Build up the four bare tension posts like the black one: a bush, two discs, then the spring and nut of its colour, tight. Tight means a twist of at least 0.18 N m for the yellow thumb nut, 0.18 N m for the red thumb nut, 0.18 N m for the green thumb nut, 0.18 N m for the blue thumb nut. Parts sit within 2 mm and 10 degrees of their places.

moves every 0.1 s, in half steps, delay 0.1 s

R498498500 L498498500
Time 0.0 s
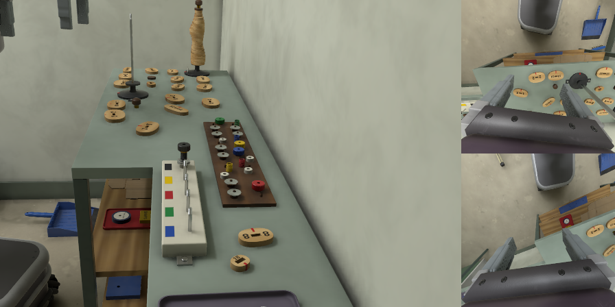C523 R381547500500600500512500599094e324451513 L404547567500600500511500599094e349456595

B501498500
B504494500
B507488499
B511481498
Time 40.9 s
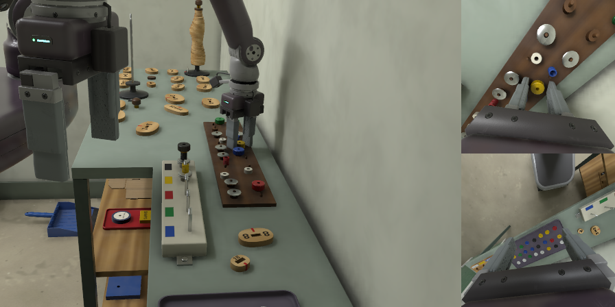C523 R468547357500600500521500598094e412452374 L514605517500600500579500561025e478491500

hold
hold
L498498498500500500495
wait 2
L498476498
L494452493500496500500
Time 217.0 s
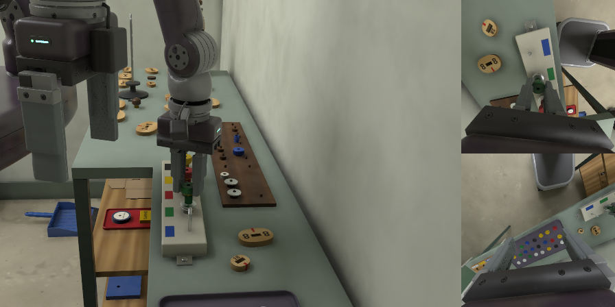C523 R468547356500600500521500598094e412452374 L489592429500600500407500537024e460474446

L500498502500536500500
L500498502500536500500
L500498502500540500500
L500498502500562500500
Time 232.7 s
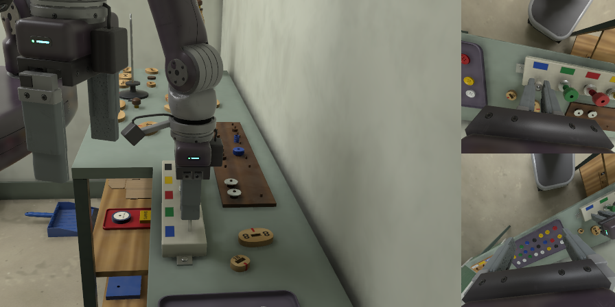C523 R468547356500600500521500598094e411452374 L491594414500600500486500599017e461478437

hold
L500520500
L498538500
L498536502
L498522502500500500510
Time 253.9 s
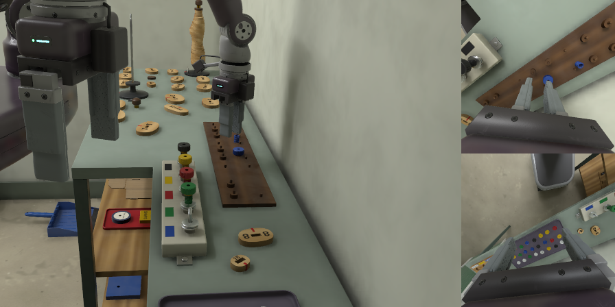C523 R468547357500600500521500598094e412452374 L509593507500600499564501577025e470480492

L516522597504526499500
L514520583502526498500
L510520565502524498500
L506520540502516500500
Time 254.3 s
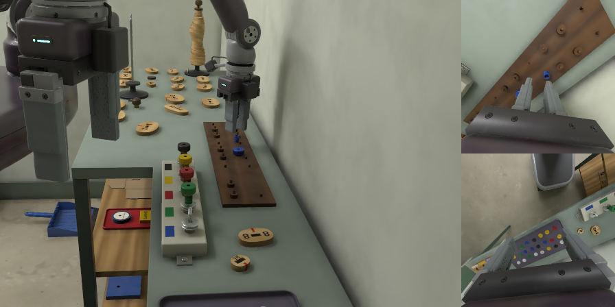C523 R468547357500600500521500598094e412452374 L512598524500600499577501564025e472487502

L502518518
L499510504
L498502500
hold
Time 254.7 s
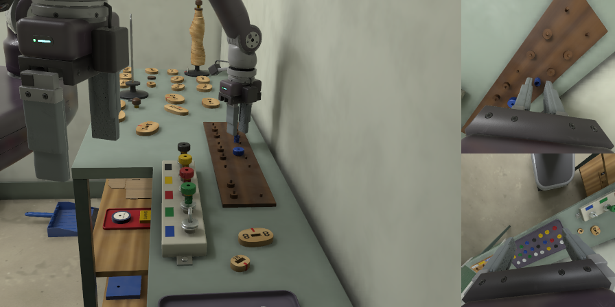C523 R468547357500600500521500598094e412452374 L512600527500600500579501561025e473490504

hold
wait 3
L497498497
hold
hold
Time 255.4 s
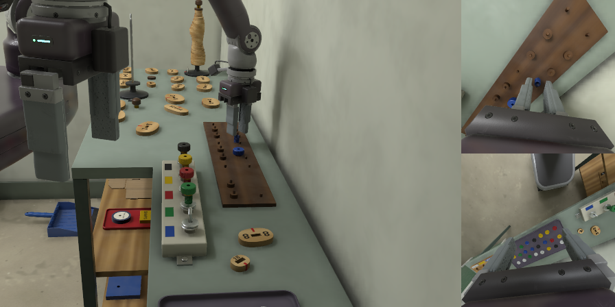C523 R468547357500600500521500598094e412452374 L512601526500600500579500561025e473490504

hold
L498506498
L497516497
L497516497
L498510498
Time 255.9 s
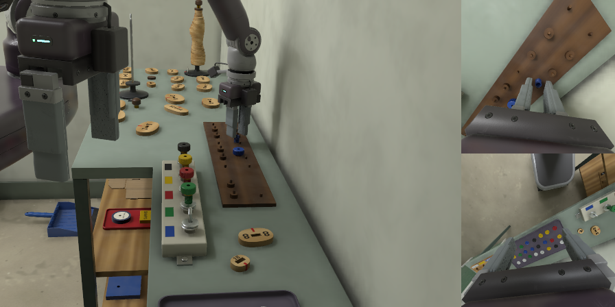C523 R468547357500600500521500598094e412452374 L512603526500600500579501561025e474492504

hold
hold
L498498498500500498484
hold
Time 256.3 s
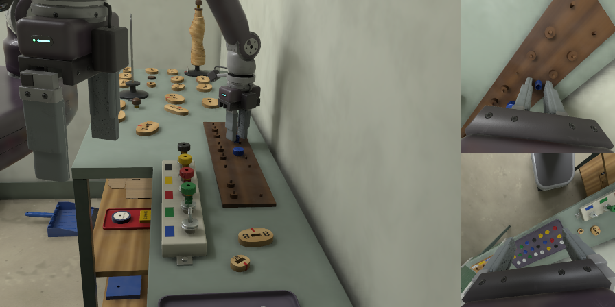C523 R468547357500600500521500598094e411452374 L512604526500600500579500561025e474492504

hold
hold
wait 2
L498474498
L496452491500498500500
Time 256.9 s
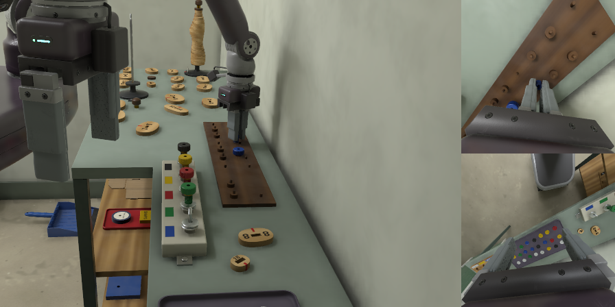C523 R468547357500600500521500598094e412452374 L512604526500600500579500561012e474491504

L490444455500488500500
L482452416500478500500
L480462394500472502500
L476472388500472502500
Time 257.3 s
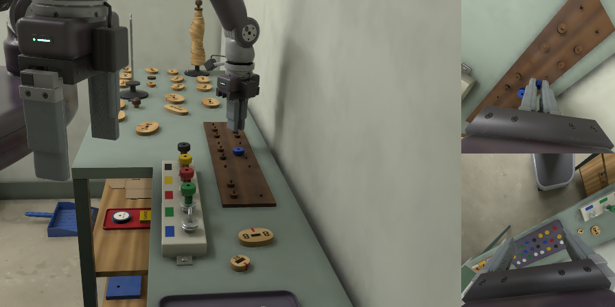C523 R468547357499600500521500598094e412452374 L510593515501600500572499569012e470481494

L476478388500472500500
L476482388498472500500
L476484387498470500500
L475486385498470500500
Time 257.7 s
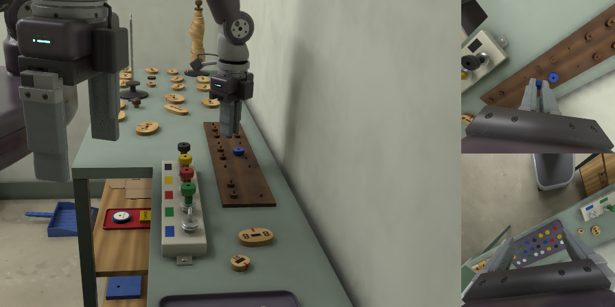C523 R468547357499600500521500598094e412452374 L506589491500600501556499583012e467474480

L476486387498472500500
L476486387498472500500
L476488387498472500500
L476490387498470500500
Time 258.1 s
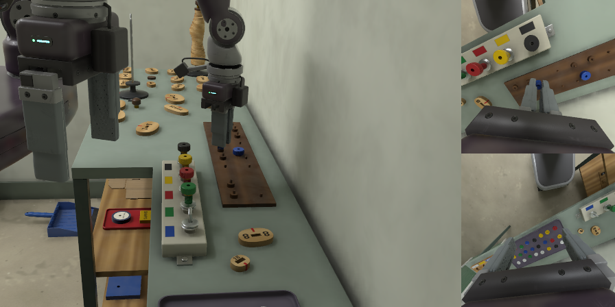C523 R468547356499600500521500598094e412452374 L502587468501600501538499593012e463470467

L478492386498470500500
L478492386498470500500
L478492386498472500500
L476494387498472500500
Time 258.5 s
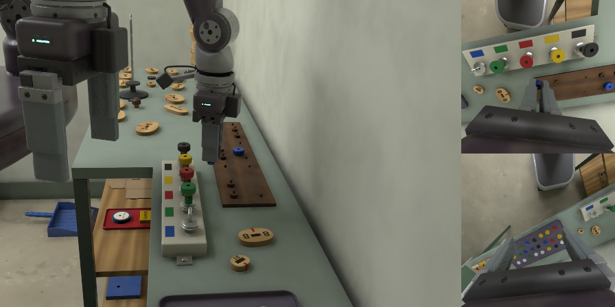C523 R468547356499600500521500598094e412452374 L497585444500600501517499598012e460470454

L477496390498472500500
L478498394496470501500
L483500410496470501500
L487504427498472500500
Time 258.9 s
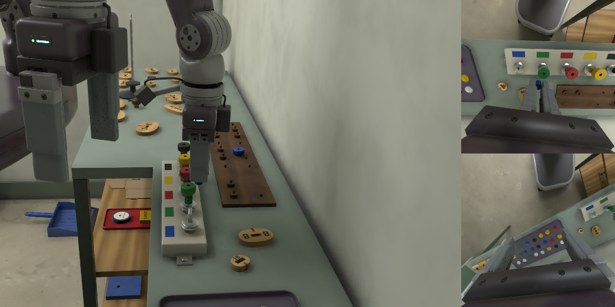C523 R468547356500600500521500598094e412452374 L493584422500600501497499600012e458472443

L491512457
L494518481498494498500
L497514497
hold
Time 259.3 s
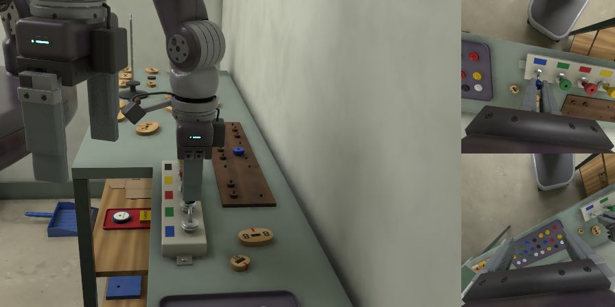C523 R468547356500600500521500598094e412452374 L492587414500600501487499599012e458474439

hold
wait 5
L498498502
hold
L499498504
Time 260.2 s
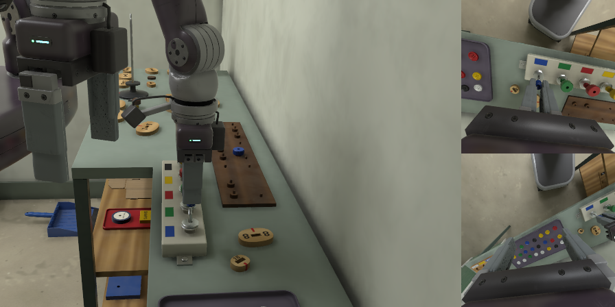C523 R468547356500600500521500598094e412452374 L492587414500600500487500599012e458474439

hold
hold
hold
L498504500
L498510500
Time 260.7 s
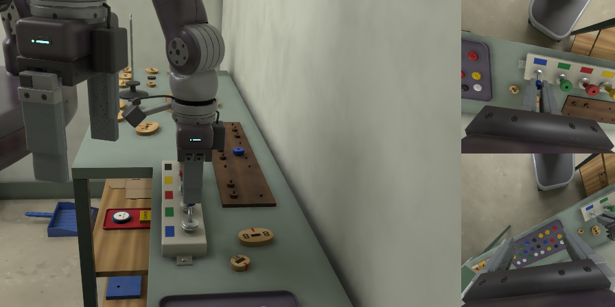C523 R468547356500600500521500598094e412452374 L492588414500600500487500599012e458475439

L498516500
L498518500
L498516502
L498512502
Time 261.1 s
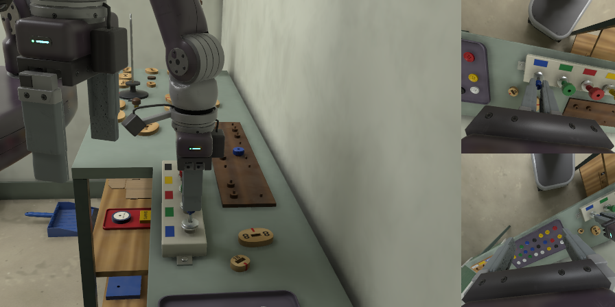C523 R468547356500600500521500598094e412452374 L492591414500600500487500599012e460476438

hold
L498502500
hold
hold
L498506502
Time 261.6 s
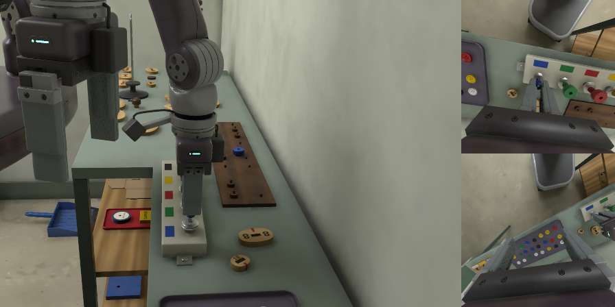C523 R468547356500600500521500598094e411452374 L492593414500600500487500599012e460478438

L498514502
L498514502
L498508500500500500511
hold
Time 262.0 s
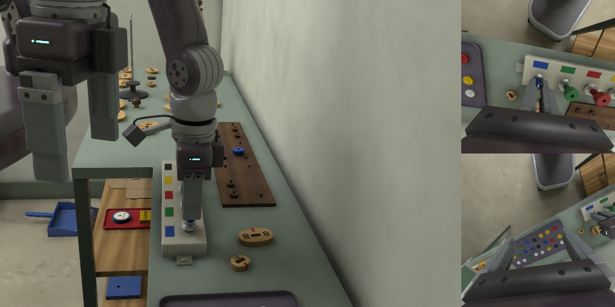C523 R468547356500600500521500598094e412452374 L492595414500600500487500599012e461479437

hold
hold
hold
hold
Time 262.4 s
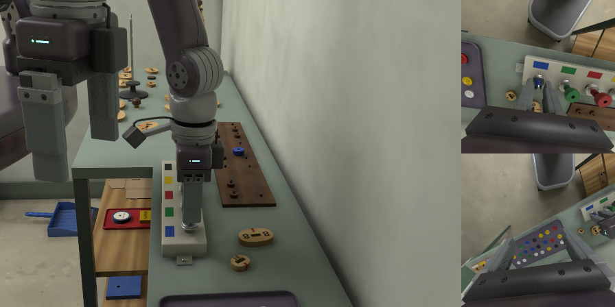C523 R468547356500600500521500598094e412452374 L492595414500600500487500599023e462480437

hold
hold
L498476502
L499456506500502500500
L507448533500516500500
